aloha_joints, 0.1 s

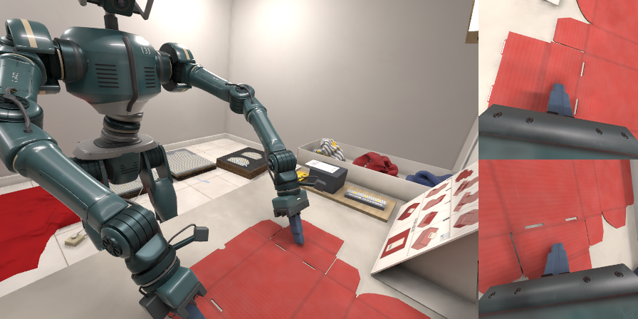R joints 70 16 -100 38 -84 31 -75, 699 -150 818, 51 27 -82, 85 0 53, 0. L joints 76 15 -113 39 -87 35 -147, 693 174 818, 47 -11 -87, 1 -99 13, 0. Torso joints 439. Base. Camera 889 -302 1223, -63 69 -37, 72 69 7
[1.322, 0.258, -1.966, 0.685, -1.526, 0.604, -2.557, 0.00, 1.227, 0.279, -1.739, 0.655, -1.472, 0.540, -1.316, 0.00, 0.439, 0.000, 0.000, 0.000]

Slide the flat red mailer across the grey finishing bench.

[1.348, 0.304, -2.015, 0.803, -1.589, 0.581, -2.442, 0.00, 1.248, 0.333, -1.802, 0.779, -1.544, 0.510, -1.183, 0.00, 0.438, 0.000, 0.000, 0.000]
